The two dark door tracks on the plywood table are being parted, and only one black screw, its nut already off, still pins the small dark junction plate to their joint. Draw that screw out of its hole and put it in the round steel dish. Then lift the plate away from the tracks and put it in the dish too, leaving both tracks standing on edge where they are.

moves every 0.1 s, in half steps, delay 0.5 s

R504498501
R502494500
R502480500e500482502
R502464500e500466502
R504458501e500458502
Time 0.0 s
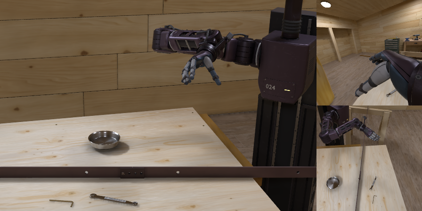C522 R540623608522557421414472456080t513490603i518589604m503590605r489590602l476588586e512622707

R504466501e500464502
R504480501
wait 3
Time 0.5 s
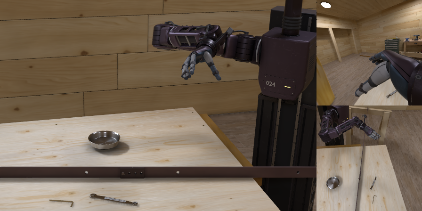C522 R539618608522557421414472456080t513490603i518589604m503590605r489590602l476588586e512616707

hold
hold
Rm500497500
Ri498500500m500480498r500487501l500496502
Ri496500500m501457483r500463494l502476506
Ri495500500m502452463r502447471l505451493
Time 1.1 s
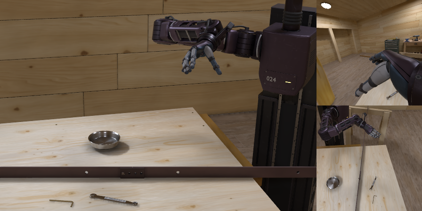C522 R540615608522557421414472456080t513490603i518589604m503590605r489590602l476588586e512613707

Rm501469463r502458456l506449470
Rm501488476r502481462l504469460
Rr501496482l501492470
Rm500499495l500500489
Rt500503501i500497501r500500496l500501496
R498506504t500511501i500488501m500500497r500500496
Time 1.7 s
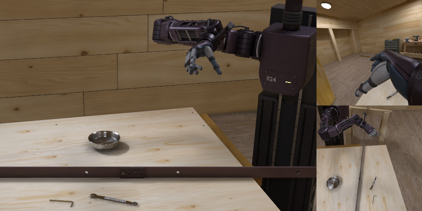C522 R540615608522557421414472456061t513490603i513588604m505539574r491537578l481541581e512613707

R491514509500502498500t500511501i500488501
R480530518502504498500t500513500i500489500
R468544526502506496500t500511500i500491500
R455562535503508494500t500512500i500490500
R448572542503510492500t500513500i500490500
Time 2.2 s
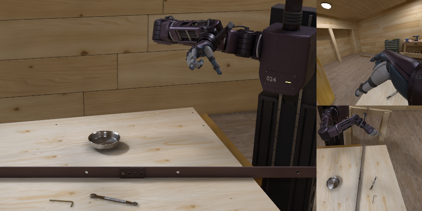C522 R539616608522557421414472456054t513493604i513583606m505537563r492534557l482533551e512614707

R444580545503512492500t500511500i500489500e491532567
R444582545503510492500t500509500i500489500
R442582545503510492500t500509500i500493500
R442584545505510493500t500501500i500494499
R440582545505512493500t501513496i502484495m500500498r500500498l501500499
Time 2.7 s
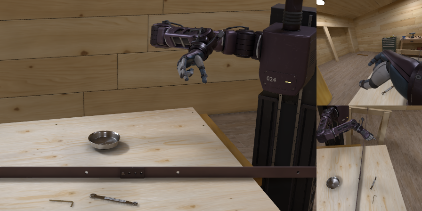C522 R531626614520557421411476460029t513510605i513567606m505537562r492534556l482533550e510619714

R440582545505512493500t500501499i500496499m501500500r500501500l501500500
R442582545503512492500t500511497i501490497m500500499r500500499l500500499
R442582545503510492500t499497501i499505502m500500501r500500501l500500501
R442582545503510492500t500505499i500497499m500500499r500500499l500500499
R440582545505512491500t500495502i499508502m500500501r500500501l500500501
